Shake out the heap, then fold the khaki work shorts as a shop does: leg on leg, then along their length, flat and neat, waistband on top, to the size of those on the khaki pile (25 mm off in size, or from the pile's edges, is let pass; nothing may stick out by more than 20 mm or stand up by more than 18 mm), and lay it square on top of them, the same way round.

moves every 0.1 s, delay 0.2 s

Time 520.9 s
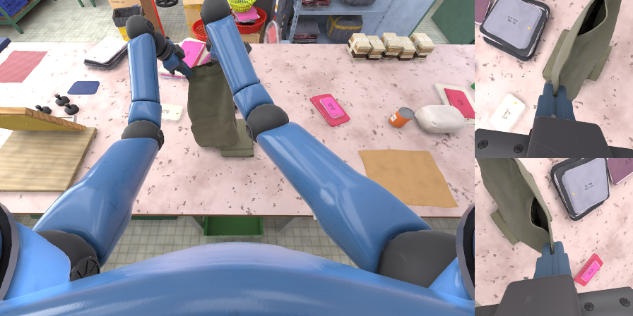C560 R486616417503591542523459588003e514591324 L451627420539586534527525407005e434606326 E500560

R507505502502500500500 L506505503503500500500
R507505502502500500500 L507505503503499500500
R507506502503500500500 L507506503502499500500
R507505503503499500500 L507505504503500500500
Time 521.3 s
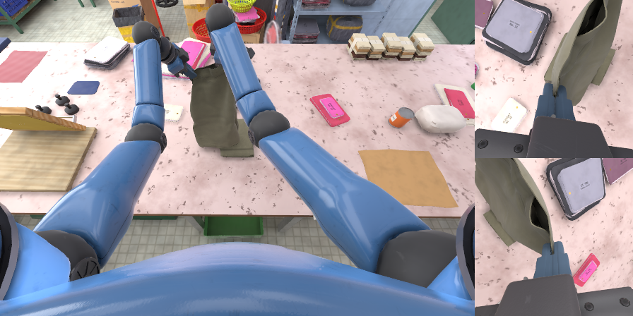C560 R489619419504589546523455586003e516596323 L454630422539584538527528408005e437609324 E500560

R506505503503499500500 L507504503503500500500
R506505502503500500500 L506504503503500500500
R506505502503500500500 L506504503503499500500
R506505502504499501500 L506504503503499501500
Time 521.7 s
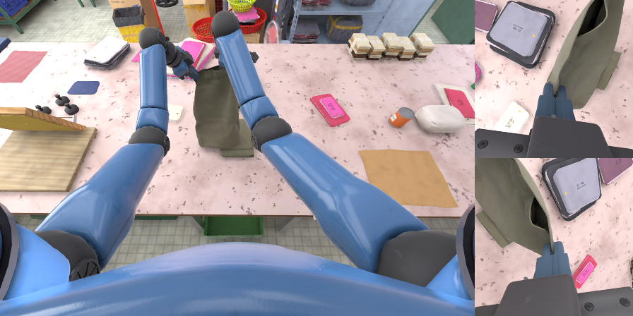C560 R492622420504587549522451584003e518600322 L457633424539582541528532409005e438610324 E500560

R507505503504499501500 L506503503504499501500
R507505503504499501500 L506503503504499501500
R506504503504499501500 L506503503504499501500
R506504502503499501500 L505503503504499501500
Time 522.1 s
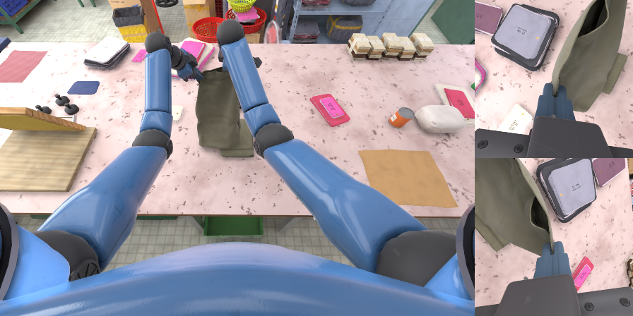C560 R495625422502584554522447582003e521605320 L460635425538581546529537411005e440612322 E500560

R505503502503499501500 L504502503503499501500
R503502502503500501500 L503500502502500501500
R502502501 L502500501502500501500
R502501500501500500500
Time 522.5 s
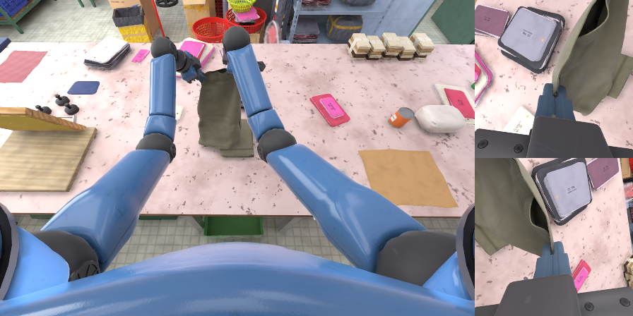C560 R497627423500582558522444580003e522608319 L462637427536579549529541413005e441614321 E500560

hold
hold
hold
hold
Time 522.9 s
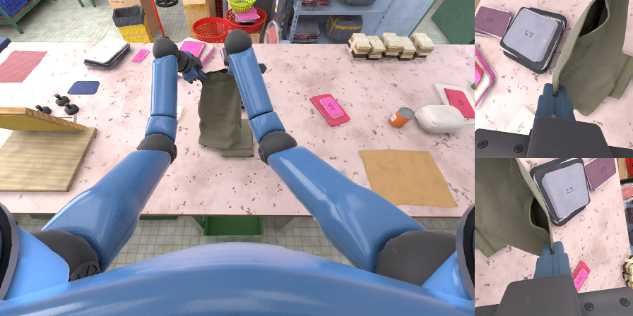C560 R498628423500581558522443579003e523609319 L462637427535579550529542414005e442614321 E500560

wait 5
R501498500 L501498500
R502498500 L502498500501500500500
R504498501501500501500 L504498501
R505498502 L505498502501500500500
R506498503 L506497503502500501500
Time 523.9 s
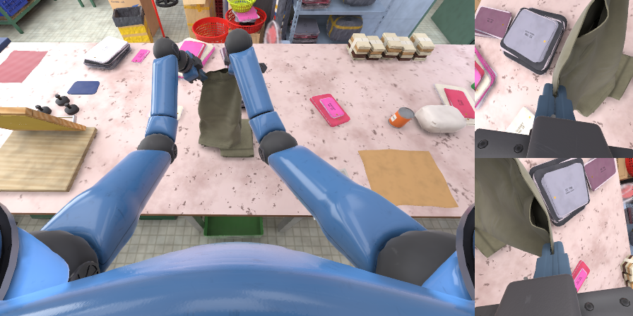C560 R499628424500581559523443579003e523609319 L463637428535579551528543414005e442614321 E500560

R507498503502499501500 L507496503
R507498503 L507496504502499501500
R507499503502500500500 L506497504
R506499504 L506497504
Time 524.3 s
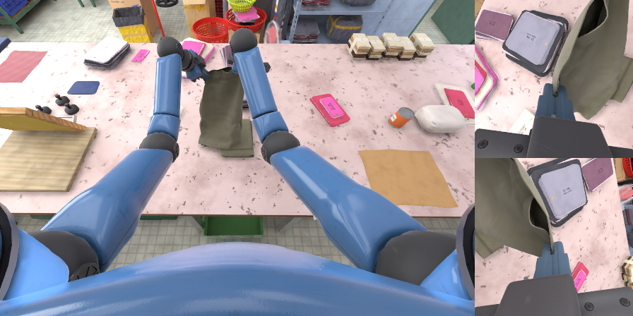C560 R501627425498580560523442578003e525609319 L466636429534578552528545415005e444613322 E500560

R506499504502500501500 L506497504502500500500
R506498504 L505498504503500501500
R506499504502499501500 L505498504
R506499505503499501500 L505497505502499501500
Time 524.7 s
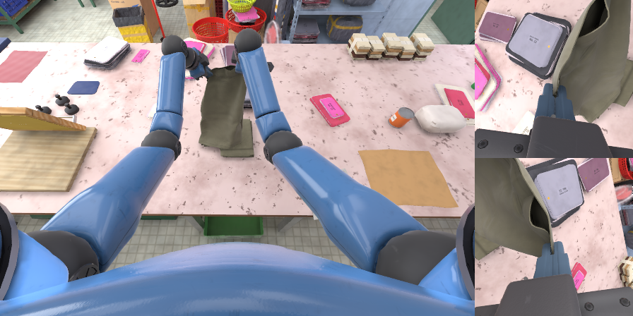C560 R504627427498579562523440577003e527609319 L468635431533577554528546416005e445611323 E500560

R506500505503500501500 L505498505503499501500
R505499504502500501500 L505498505503500501500
R504499503502500501500 L504498504
R502499503 L503498503502499500500
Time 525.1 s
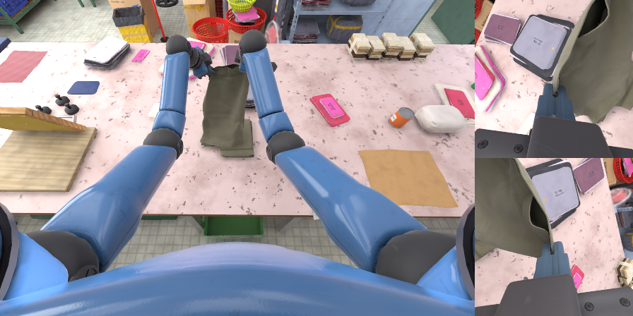C560 R506627430496577564524438575003e529610320 L471635434532576557528550418005e447610323 E500560

R501500502501500500500 L502499502
L501499500501500500500
hold
hold
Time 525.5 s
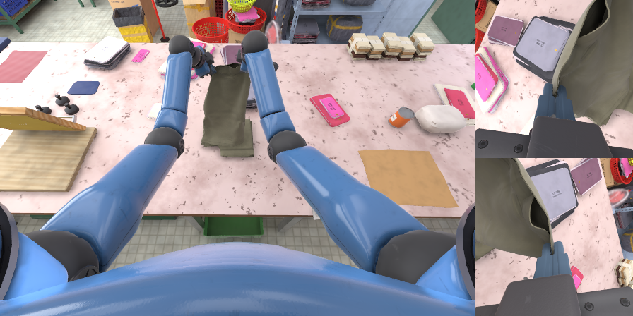C560 R507627431496576565524437574003e529610320 L472634435531575558528551419005e447610324 E500560

hold
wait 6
R501500500501500500500 L500499500501500500500
R501501501502499500500 L500500501502500500500
R501502502503499500500 L500502502503499500500
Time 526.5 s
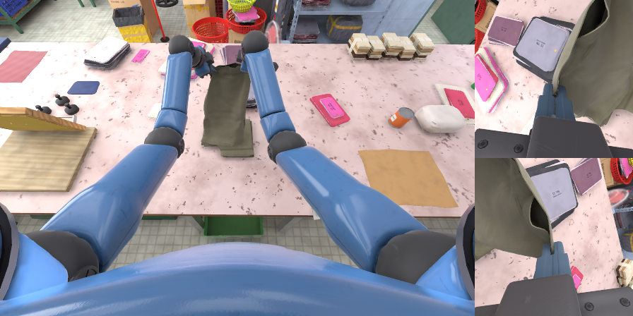C560 R507627431495576565524437574003e529610320 L472634435531575558528551419005e447610324 E500560

R501502503504499500500 L500502503504499500500
R501503503505499500500 L501503503505499500500
R501504503505499500500 L501503503505499500500
R501505503505499500500 L500504503505499501500
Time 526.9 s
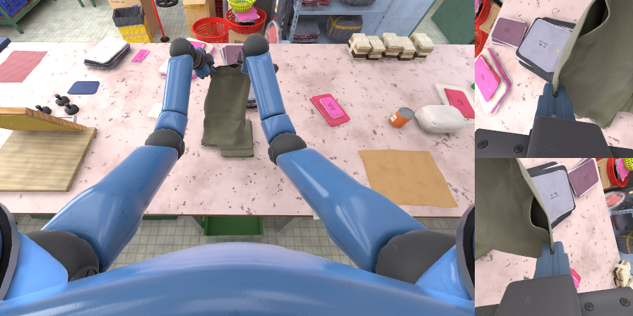C560 R508629432494573569523434572003e530612318 L472636436531573561529554421005e448612322 E500560

R501505504505499500500 L500504504506499501500
R501505504505499500500 L501504504506498500500
R501505504505499500500 L501503504505498500500
R501504503505499501500 L501503503505499500500
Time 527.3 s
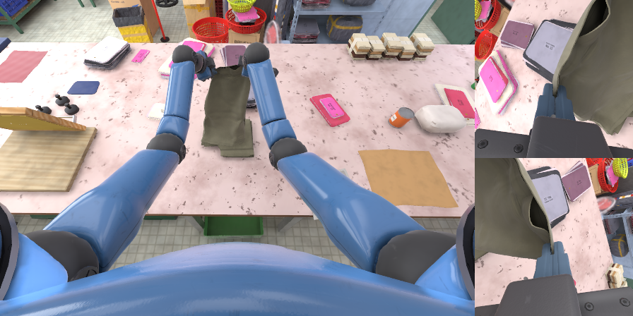C560 R508631434493568573522429567003e531615317 L472638438529568567529560426005e448614320 E500560

R501503503504499501500 L501502503504500500500
R500502502503500500500 L500501502503500500500
R500502501502500500500 L500500501503499500500
hold
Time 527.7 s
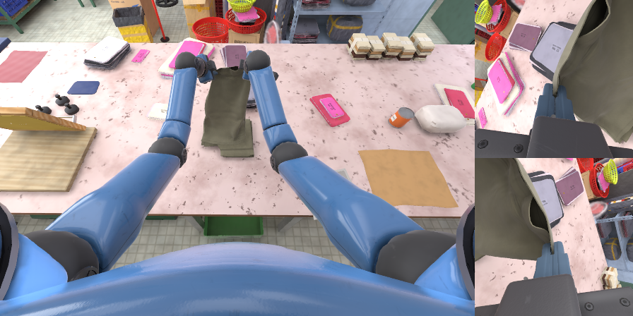C560 R508633436492563577521425563003e532617315 L472640440528564571530564430005e448616319 E500560

hold
hold
hold
hold
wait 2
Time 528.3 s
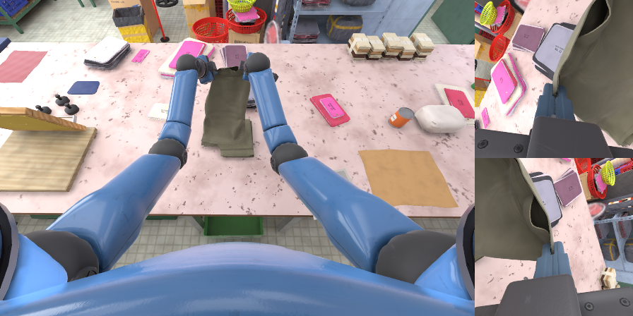C560 R508634436492562578521425562003e532617315 L472640440528563573531566431005e448616319 E500560

hold
R500498499e499504501 Le500504501
Re499507502 Le500507502
Re499508502 Le500509502
Re499508503 Le500509502
Re499510503 L500498500e500510503
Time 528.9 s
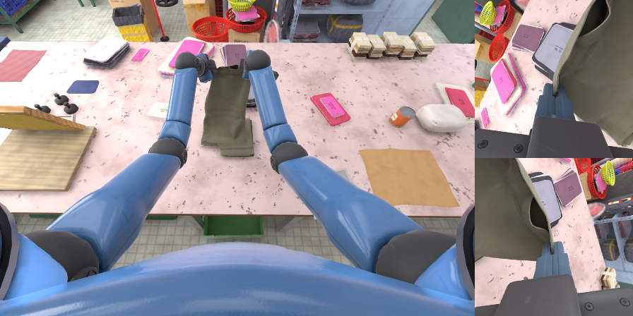C560 R508631436492562578521425562003e532617316 L472637440528563572531566431005e449616319 E500560

Re499511504 Le500511503
Re499511504 Le500512503
R500498500e499511504 L500498499e500513504
Re499512505 Le500513504
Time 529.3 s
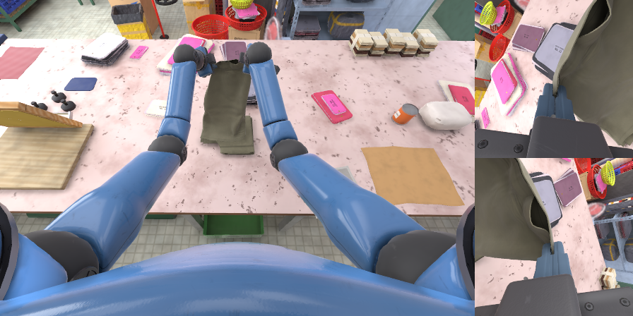C560 R508624436492562578521425562003e531615317 L472630440528563573531566431005e449614321 E500560

Re499512505 Le500513504
Re499512505 Le500512505
Re499512505 Le500512505
Re498512505 Le500512505
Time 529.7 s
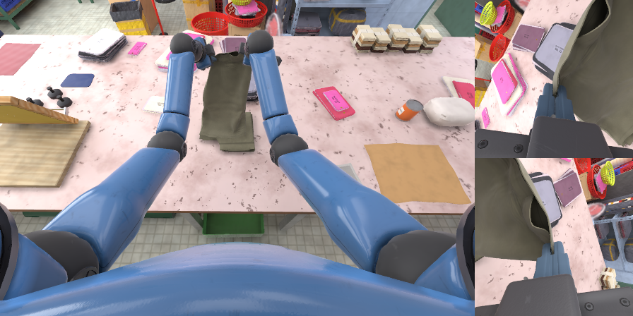C560 R508616436492562578521425562003e531611319 L472622440528563572531566431005e449611322 E500560

R500498499e498511505 Le500512505
Re498511505 Le500512505
Re498511505 Le500511505
Re499510505 Le500511505
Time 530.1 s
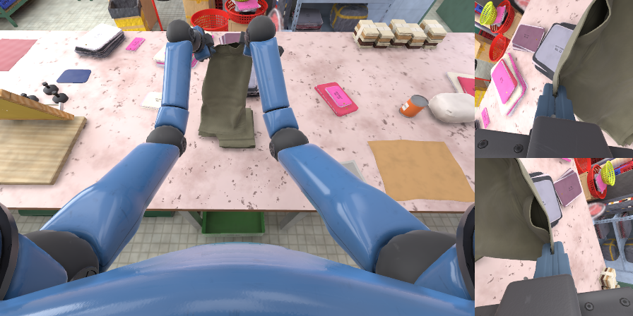C560 R508607436492562578521425562003e530607322 L472613440528563572531566431005e449608325 E500560

Re499510505 Le500510505
Re499510505 Le500510505
Re499510505 Le500510505
R500499499e498509505 Le500510505
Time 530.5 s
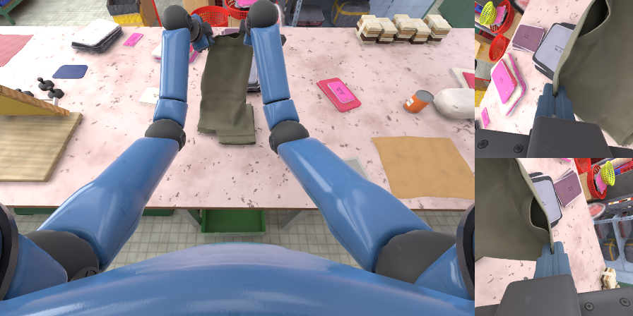C560 R508598436492562578521425562003e530603324 L472604440528563572531566431005e449604327 E500560

Re499509505 Le500509505
Re499508505 Le500509505
Re499508505 L500499499e500509505
Re499507504 Le500508504
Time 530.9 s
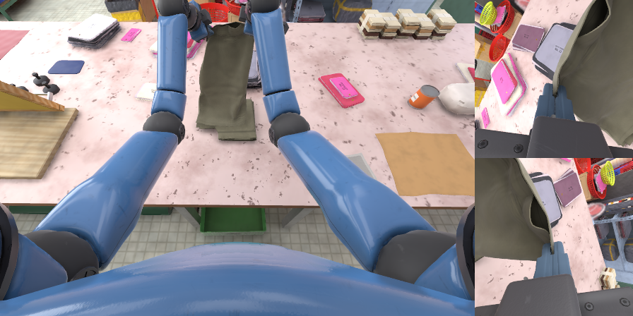C560 R508590436492562578521425562003e529598326 L472596440528563572531566431005e449599329 E500560

R500500499e499506503 Le500505503
Re499504502 L500499499e500504502
Re500504502 L500500499e500504502
hold
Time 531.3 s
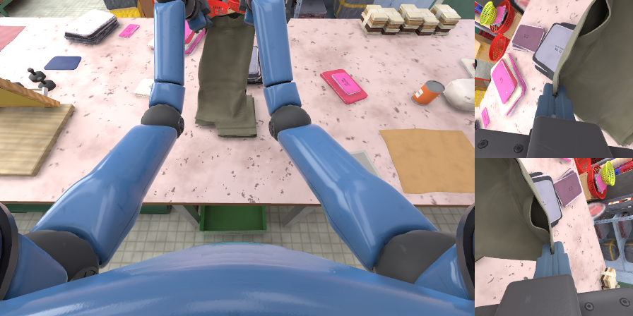C560 R508584436492562578521425562003e529594328 L472590440528563572531566431005e450596331 E500560

hold
hold
hold
hold
hold
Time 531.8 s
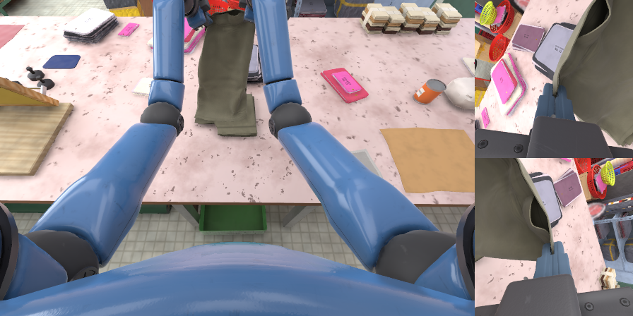C560 R508582436492562578521425562003e528594328 L472589440528563572531566431005e450595331 E500560

R500501501501500500500 L500501501
R501502503 L501502502501500500500
R501504504502499500500 L501503503502500500500
R501505505 L501505505
R501507506502499500500 L501506506502499500500
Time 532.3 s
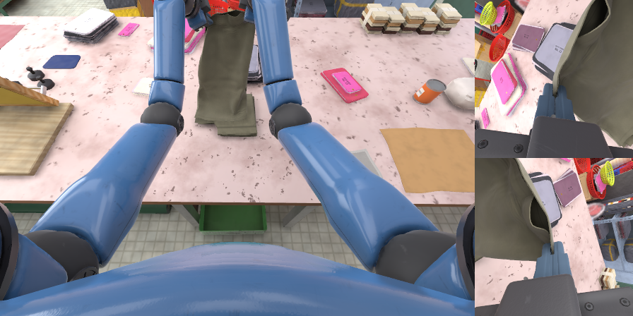C560 R508584438491561579521424561003e529594328 L473590441528562573531566432005e450595331 E500560

R501507508 L501506507503499500500
R501509508502499501500 L501508507503499501500
R501508507503499501500 L501508507503499501500
R501509506503499500500 L501507506
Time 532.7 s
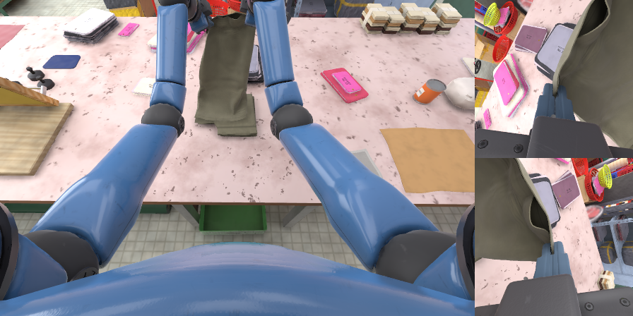C560 R509587441490559580521422560003e530595328 L473593445526561575531568434005e450596331 E500560

R501508506503499500500 L501507505502499500500
R501508507 L501507505503499500500
R502509506502500501500 L501508506503499501500
R502509506503499501500 L501508506503499501500
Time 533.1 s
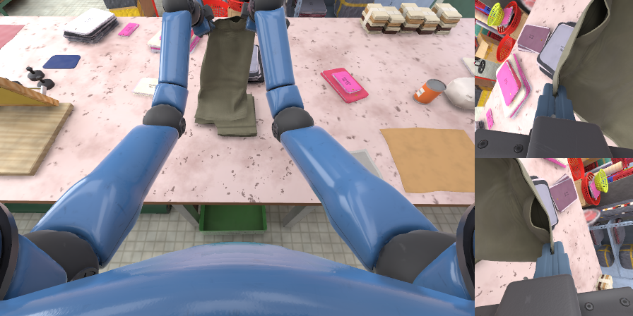C560 R509591444489556582520421557003e531596328 L474597447525558577532570436005e451597330 E500560

R501509506 L501508505
R501509505502499501500 L501509504502499500500
R501509505503499501500 L501508505503499501500
R501510505 L501508504503500501500
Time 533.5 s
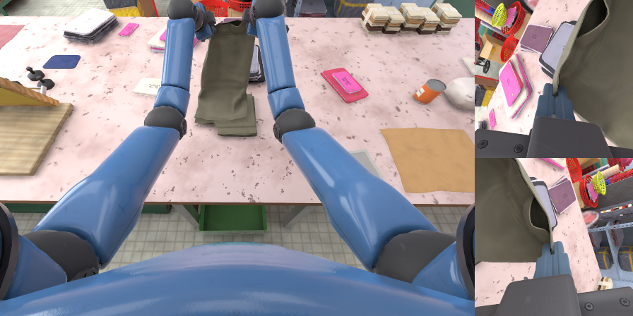C560 R510596447487554583520419555003e532598327 L474601450524556579532572439005e451597330 E500560

R501509505502500501500 L501507504503500501500
R501508504502500501500 L501507504
R501508503502499500500 L501506503502499500500
R501505502502499500500 L501504502502499500500
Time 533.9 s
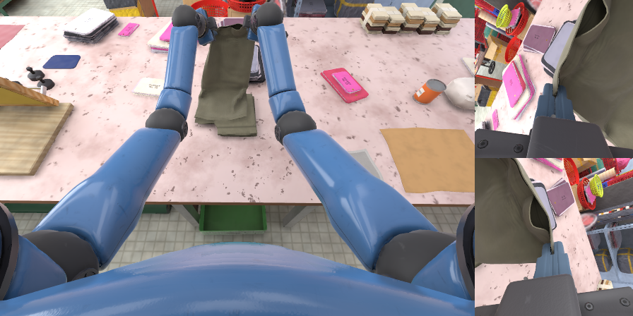C560 R511600450486551585521418553003e533599327 L475605452523554581531575441005e452598329 E500560

R501503501 L501503501
hold
hold
hold
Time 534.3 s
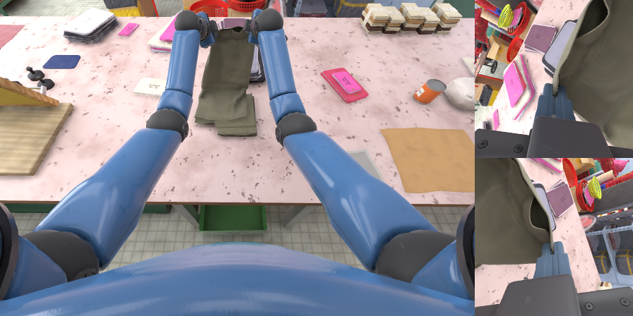C560 R511602451485550585521417552003e534600326 L475607453522553582531575442005e452599329 E500560

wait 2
R501502502 L500500501
R502504504501500501500 L501503503502499501500
R503507506502500501500 L503506506
R504510507502499501500 L504508507502499501500
R505513508502499501500 L504510507503499501500
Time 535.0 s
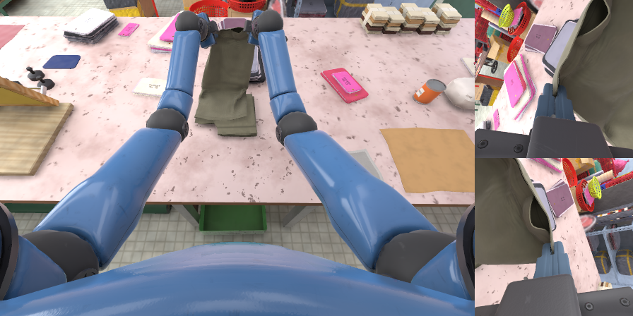C560 R511604452485549586521417551003e534600327 L475608454521552582531576443005e453598330 E500560

R504515507502499501500 L504514506503499501500
R503516505503499501500 L503515505
R503517503 L502515503502499501500
R503518501500500500500 L502516500501500501500
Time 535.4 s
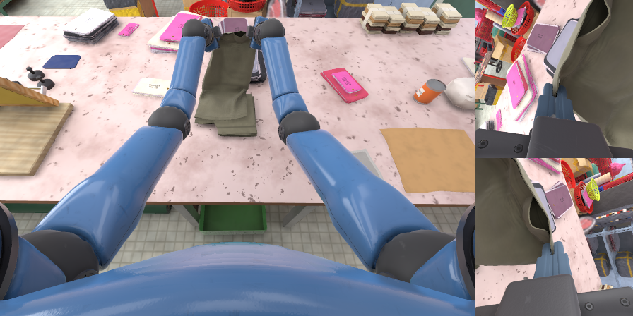C560 R513610455483546587522416549003e536600327 L477614458519550584531578446005e454596330 E500560

R502516499498500500500 L502517498499500500500
R501511494496500500500 L501512494496500500500
R501505488494500500500 L501506488494500500500
R500501482493500500500 L501502481493500500500
